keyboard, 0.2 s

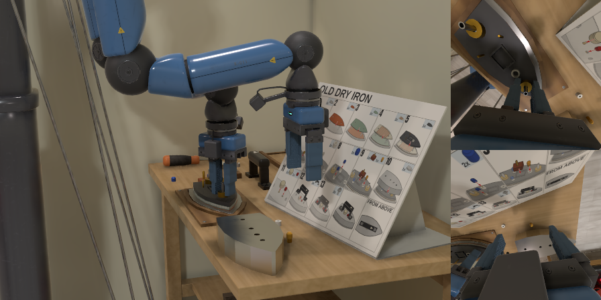R 140 353 1400, 0 100 0, 26 0 -97, 94. L -16 442 1585, 0 100 0, 83 0 -56, 24. Base. Camera 1296, -1 22 98, 100 3 0

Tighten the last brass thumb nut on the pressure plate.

L> e23 x24
